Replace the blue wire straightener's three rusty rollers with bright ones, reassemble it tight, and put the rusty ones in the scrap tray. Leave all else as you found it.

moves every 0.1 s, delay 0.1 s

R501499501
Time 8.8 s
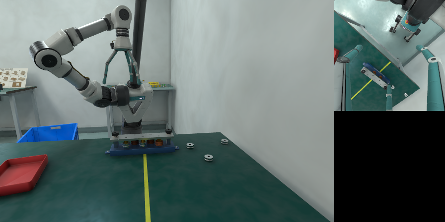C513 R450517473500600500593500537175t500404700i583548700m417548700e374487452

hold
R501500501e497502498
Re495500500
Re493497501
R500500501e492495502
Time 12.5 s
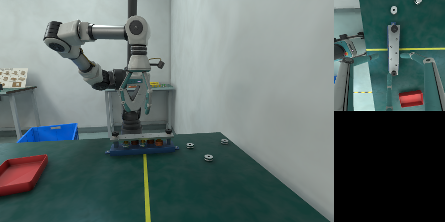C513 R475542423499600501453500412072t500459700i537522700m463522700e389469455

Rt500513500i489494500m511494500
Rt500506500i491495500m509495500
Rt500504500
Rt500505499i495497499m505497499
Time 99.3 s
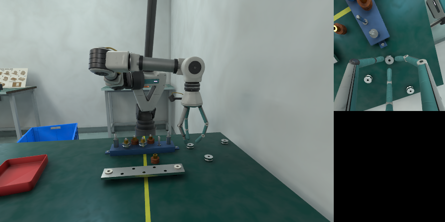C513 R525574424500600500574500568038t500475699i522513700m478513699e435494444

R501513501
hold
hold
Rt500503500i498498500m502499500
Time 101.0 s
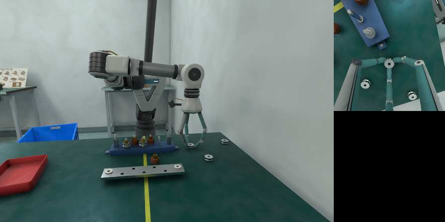C513 R525579424500600500574500568025t500481699i515510699m483510699e435497443

hold
hold
R500490501
R499480501e501491502
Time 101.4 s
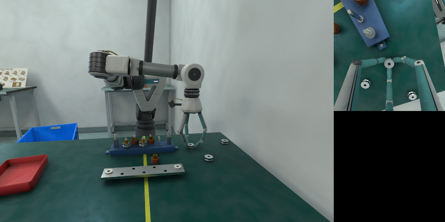C513 R525578424500600500574500568025t500481699i515510699m483510699e435497443

R494464499500501500500e497483504
R487453498500502500500e490478505
R474451496500503500500e478481504
R461457493500503501500t500508498i489492496m511495497e466484504
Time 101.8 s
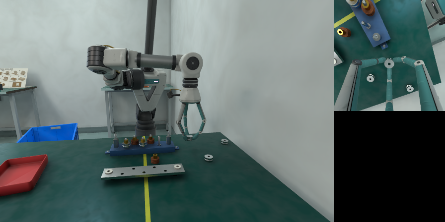C513 R522567424500600500575500567025t500481699i515510699m483510699e433492444

R449468490500503501500t500510497i487492495m512494496e456491503
R443479489500503500500i486491494m513493495e451494504
R444490489500503500500
R450499491500503500500t500510497
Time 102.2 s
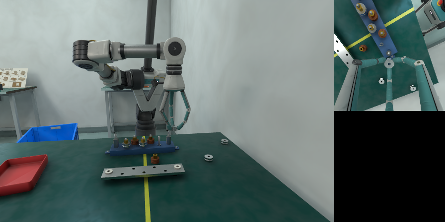C513 R505557420500600500577500564024t500482699i515509699m483510699e418487446

R466509494500503501500
R481515497
R494513500
R499506501
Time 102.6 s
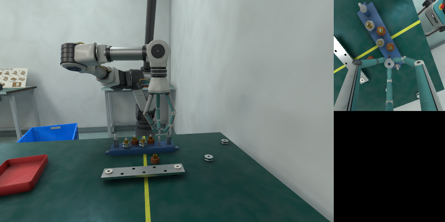C513 R494559418500600500579500562024t500482699i515509699m483510699e406489447

hold
hold
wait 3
R500501502
R500504502
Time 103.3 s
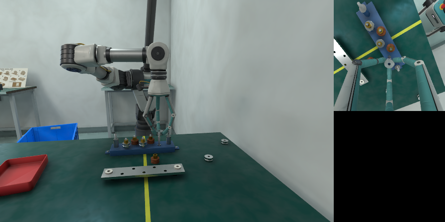C513 R493561417500600500579500561024t500482699i515509699m483510699e406490447

R500506502
R500507501
hold
hold
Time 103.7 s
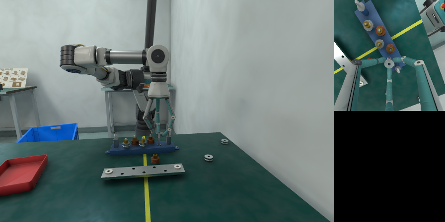C513 R493564418500600500579500561024t500482699i515509699m483510699e406491446

Rt500511497i486492495m513494496
hold
hold
R501507501
R501516501e500507498
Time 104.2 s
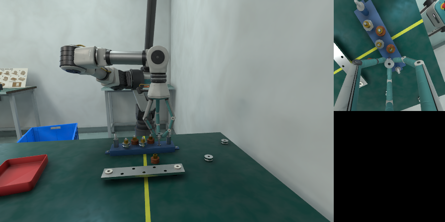C513 R493564418500600500579500561024t500482699i515510699m483510699e406491446

R500521502e500510497
R501519501t500508498i489494496m510495497e499508498
R500512502t500503499i496498499m503498499
Rt500499500i501500500m499500500
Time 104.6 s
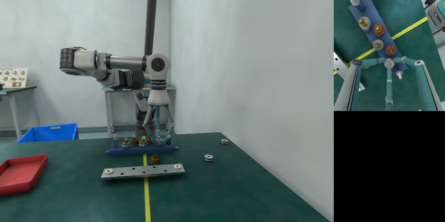C513 R493571418500600500579500561025t500482699i515510699m483510699e405493446

Rt500499500i501500500m499501500
Rt500498500i502501500m499501500
Rt500498500i502501500m499501500
R501499501t500497500i502501500m498501500
Ri503501500m499501500
hold
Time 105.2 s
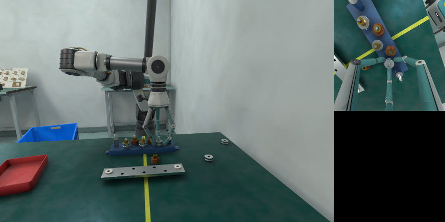C513 R493572418500600500579500561032t500477699i518512699m480512699e405494446

hold
Ri501500500
Rt500499500
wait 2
R500488501
R500476501t500502500i498498500m502498500
R501464501t500505500i496497500m504497500
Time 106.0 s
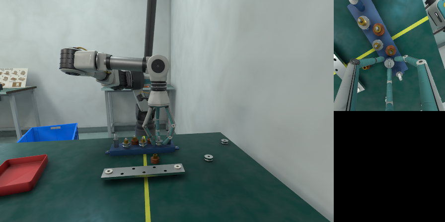C513 R493570418500600500579500561035t500476699i520512699m480512699e405494446

R500461498i496498500
R498472485t500503499i496498499m504498499
R496486469500501500500t500507498i490495497m509494497e507499499
R494502454t500500501i500500501m499500500e513507495
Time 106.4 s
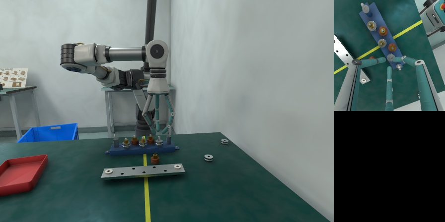C513 R493559415500600500579500561023t500481699i515509699m485509699e406490447

R494510448t500498501i503502501m497502501e515511494
R494516457500500500500
R496518471i502501500
R498514486
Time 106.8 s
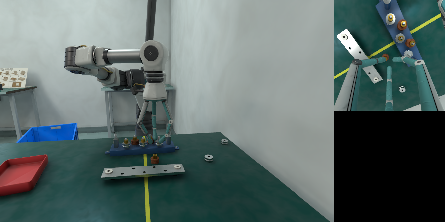C513 R490563398500600501579499561025t500481699i516510699m484509699e410492445

R500507495
hold
hold
hold
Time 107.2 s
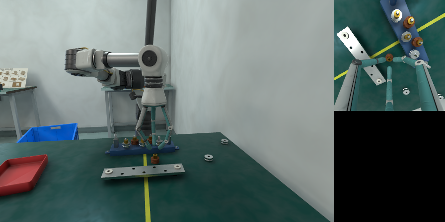C513 R490566396500600500579500561025t500481699i516510699m484510699e411494444

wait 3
R501509502
R502518501
R501524501
R501521501
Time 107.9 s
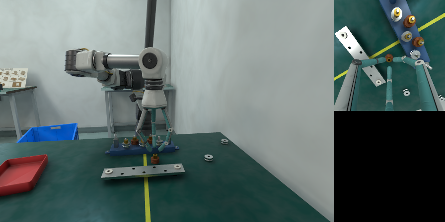C513 R490569396500600500579500561025t500481699i516510699m484510699e411496444

R500513502
hold
hold
Rt500502500i498499500m502499500
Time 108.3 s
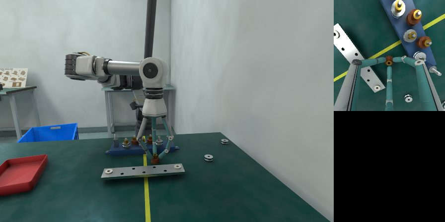C513 R490575396500600500579500561025t500481699i516510699m484510699e411499443

R501499501t500504500i496498500m503498500
Rt500504500i496498500m504498500
Rt500504500i496498500m503498500
Rt500504500i496497500m503498500
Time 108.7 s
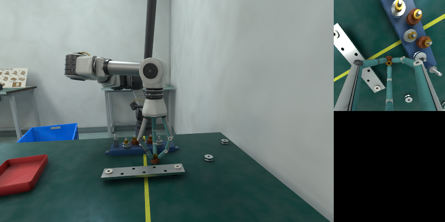C513 R491575396500600500579500561017t500485699i513508699m487508699e411499443

Rt500504500i496497500m503498500
Rt500499500i500499500m504498500
Rt500503499i496497498m504498499
Rt500507497i491495496m508495496
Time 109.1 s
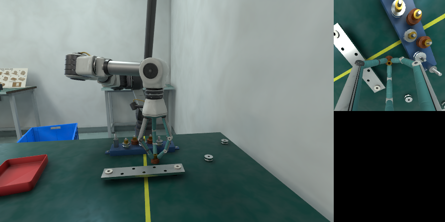C513 R491575396500600500579500561013t500486700i511506700m489506700e411499443

Rm507496497
Rt500507498
hold
Rm507495497
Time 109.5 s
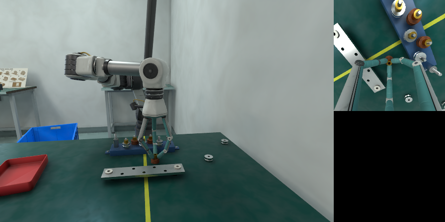C513 R491575396500600500579500561011t500488699i510506699m490506699e411499443

hold
hold
R500492501e502495501
R500485502
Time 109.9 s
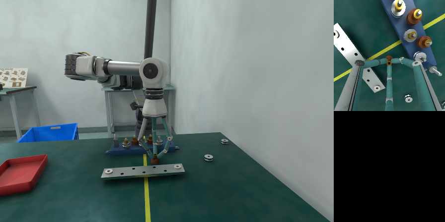C513 R491575396500600500579500561011t500488699i510506699m490506699e411499443

R501472504
R502464509
R503462517i493494497
R503465526
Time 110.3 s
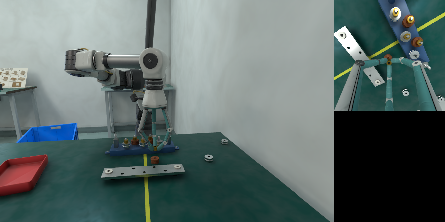C513 R491566397500600500579500561011t500488699i510506699m490506699e411495444

R504473536e491486506
R505481542e490487506
R505491543
R505499538
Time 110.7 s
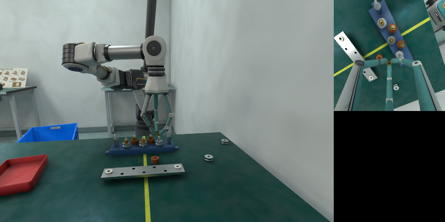C513 R492558407500600500579500561011t500488699i510506699m490506699e408489446

R504508526
R502513515
R501512506
hold
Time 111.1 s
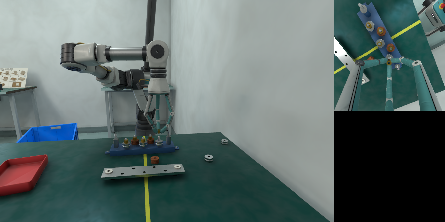C513 R493560417500600500579500561011t500488699i510506699m490506699e406489447

hold
hold
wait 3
R501504502
R501508502
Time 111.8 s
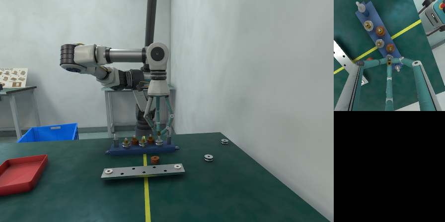C513 R493561418500600500579500561011t500488699i510506699m490506699e406490447

R500508501
R500504501
hold
hold
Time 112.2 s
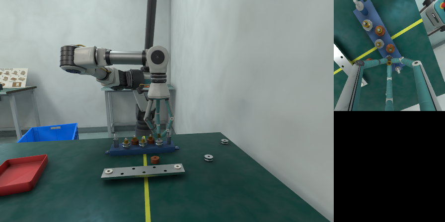C513 R493564418500600500579500561011t500488699i510506699m490506699e405491446

hold
R501503501m506495497
R501507501
R501509501
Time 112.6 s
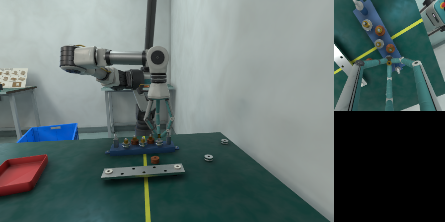C513 R493564418500600500579500561011t500488699i510506699m490506699e405491446

R500508501t500505498i495496498m505496498
R500505501t500502499i498499499m502499499
Rt500499500i501500500m499500500
Rt500499500i501501500m499501500
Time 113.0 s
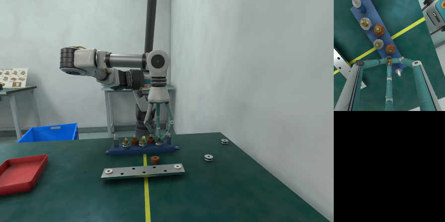C513 R493568418500600500579500561012t500487699i510506699m489506699e405493446

Rt500498500i502501500m498501500
Rt500498500i502501500m498501500
Rt500498500
Rt500498500i502501500
Ri502501500m499501500
hold
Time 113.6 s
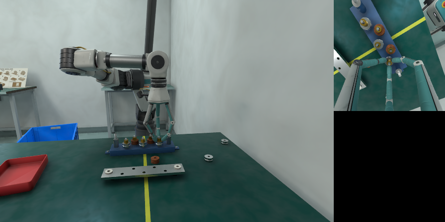C513 R493568417500600500579500561019t500484699i513508699m487508699e405493446

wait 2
R501489502e501493502
R500478502500502500500t500496500i503502500m496502500
R498465503500516500500t500492500i507504500m492504500
R494460505500532500500
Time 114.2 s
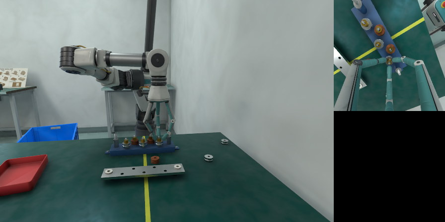C513 R493566417500600500579500561021t500483699i515509699m486508699e405491446

R487467508500546500500e488480510
R480480512500554501500e480483511
R479502514500558501500e480493508
R482521512500557500500e481502505
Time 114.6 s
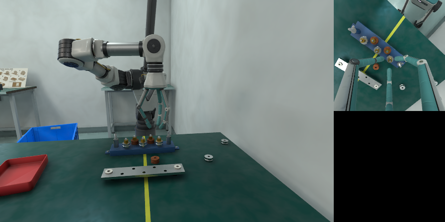C513 R489554420500600500598500518037t500475699i522513699m478512699e402484450

R489537507500543500500e489512499
R495542504500525500500e496514496
R499537503500511500500
R501527502t500502500i498499500m502499500
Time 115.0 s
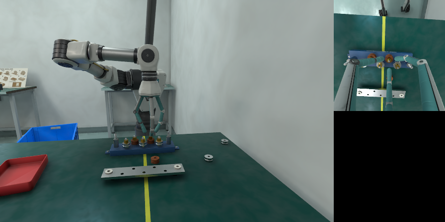C513 R484564422500600500594500465037t500475699i522513699m478512699e397486451

R501513501t500504500i496498500m504498500
hold
Rt500504500i496498500m503498500
Rt500504500i496497500m503498500
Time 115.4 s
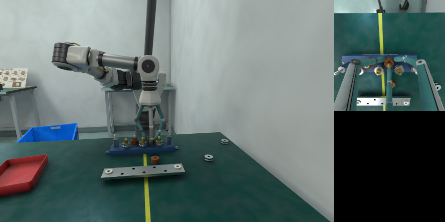C513 R485571423500600500592500462030t500478699i518511699m481511699e397488450

Rt500499500i496497500m499501500
Rt500501499i498498499m502499499
Rt500506498i493496497m508496497
Rt500508498i491495496m510494497
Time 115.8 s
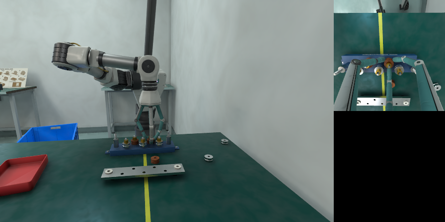C513 R485571423500600500592500462027t500479699i516509699m481511699e397488450

hold
hold
hold
R500490501
R500480501
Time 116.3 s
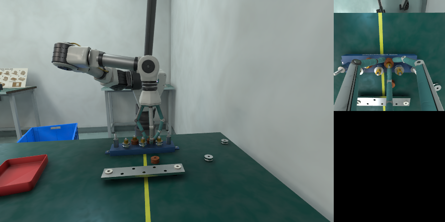C513 R485571423500600500592500462025t500481699i515509699m482510699e397488450

R500465500500498500500
R500456498500495500500
R497459488500490500500e503488504
R493471475500485500500
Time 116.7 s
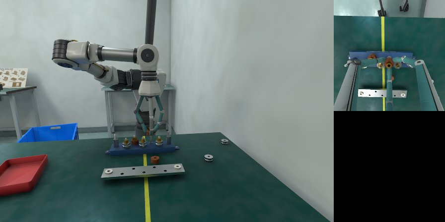C513 R484560422500600500594500465025t500481699i515509699m483511699e397485451

R488487458500482500500
R485502447500481501500t500508498i490495497m510493497
R484518445500481501500t500509498i489494497m511492497
R486530451499480500500t500510497i488493496m513491496e509523489
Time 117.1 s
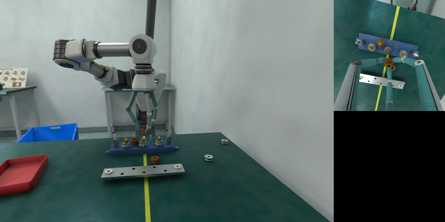C513 R480557407500600501599500485025t500481699i515509699m483511699e398486450

R489542465499480500500e506525490
R493549477499481500500e503525492
R496545489499486500500
R499534496499492500500t500507498i491495497m510494496
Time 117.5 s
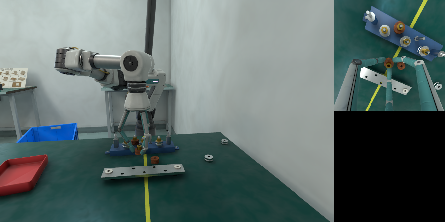C513 R476572395500600501600500508025t500481699i515509699m482510699e400493447

R500518500t500502499i497498499m503498499
R501507502t500499500i501500500m499500500
Rt500499500i501501500m499501500
Rt500499500i502501500m498501500
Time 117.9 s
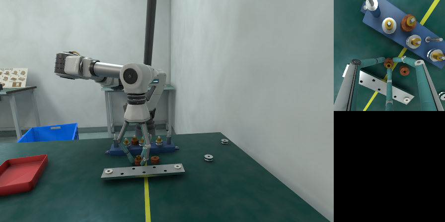C513 R476579394500600500599500513027t500479699i516509699m481511699e400498446

Rt500498500
hold
Rt500499500i503502500
hold
Rt500499500
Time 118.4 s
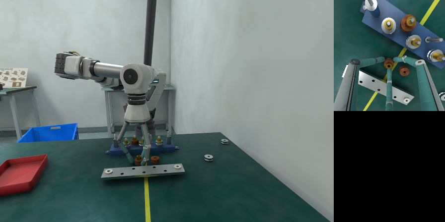C513 R476579394500600500599500513031t500477699i518510699m480512699e400498446

hold
Ri501500500
hold
R500493501
R500482501
R501471502t500498500i501501500m498501500
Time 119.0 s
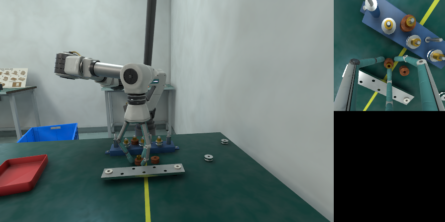C513 R476578394500600500599500513034t500476699i521512699m480512699e400498446

R502463502
R512463506e511486501
R527469513e521485499
R545477522e534487496
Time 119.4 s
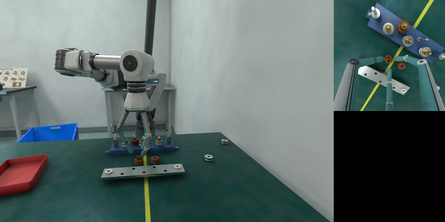C513 R477569394500600500599500513037t500475699i521513699m478513699e401494447

R561484529e544489495
R570490533e552492495
R574494535e556493497
R575496535e559496499
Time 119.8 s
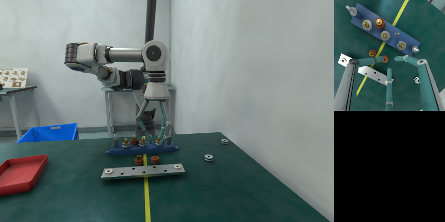C513 R492562401500600500599500513038t500475699i521513699m478513699e414489446

R575498536e563499501
R575499536e564502504
R575500536e566503508
R575502536e566506512
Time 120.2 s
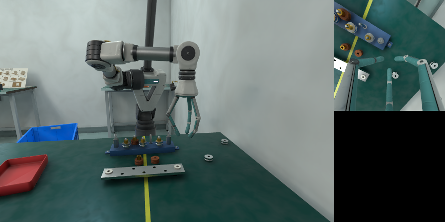C513 R521561414499600500599501513038t500475699i521513699m478513699e435487446

R575504535e569509516
R573507534e569512520
R570511533e567515524
R558516528e557518522
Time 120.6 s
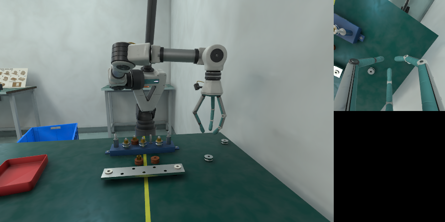C513 R544562425499600500599501513038t500475699i521513699m478513699e459488451

R542519521e541517517
R524517513
R511510506
hold
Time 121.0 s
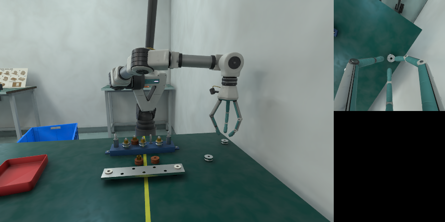C513 R564569434499600500599501513038t500475699i521513699m478513699e475493458

hold
hold
hold
hold
hold
